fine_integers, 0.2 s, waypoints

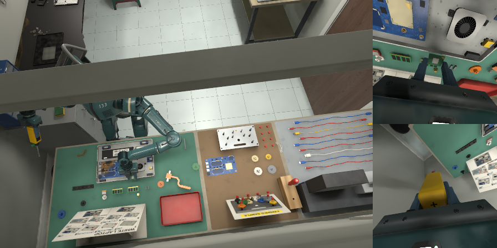R 336 -289 350, 58 -8 -81, 14 99 0, 42. L 439 234 67, 33 10 -94, -27 96 0, 35. Base. Camera 650 662 1529, -39 -10 -92, -16 99 -3
33611,-28877,35015,1793,25138,-537,4183,43863,23390,6682,-3825,27649,714,3495,0,0,0

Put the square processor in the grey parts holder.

33596,-28875,35122,1797,25122,-546,3197,46015,28272,6582,-3927,27624,743,3018,-2,6,0
